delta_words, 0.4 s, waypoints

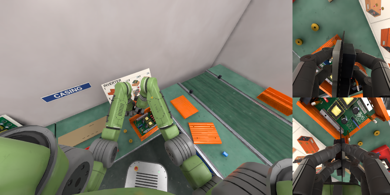R -50 580 351, -26 96 4, -11 1 -99, 0, tips 19 -5 146, 18 6 146, -18 6 146, -18 -5 145. L -117 645 360, 4 100 -3, 7 3 100, 2, tips 18 12 144, 18 -6 142, -18 -8 143, -18 8 143. Base. Head 7 52. Camera 1601, 0 79 62, 100 0 0

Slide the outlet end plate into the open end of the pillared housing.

R right 0 tipaway 0t500530479i500459467m500459467r500538469 L down 1 tipaway 0 open 19t500512501i500486502m500487502r500513502 B500500500
